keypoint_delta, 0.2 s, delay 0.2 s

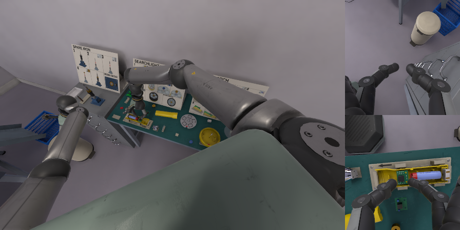R -228 672 415, -14 96 -23, -94 -5 33, 19, tips 0 -19 145, 23 100 131, 0 17 146, -23 103 129. L -636 643 311, -51 84 -18, -33 0 94, 12, tips 0 16 145, 23 -102 129, 0 -14 146, -23 -101 131. Base. Head -23 57. Camera 749, 0 84 54, 100 0 0

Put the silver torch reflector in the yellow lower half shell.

R510500517501494477480494491t500493500i500503497m500508500r500500500 L500500500500500500500500500t500500500i500500499m500500500r500497497 B500500500
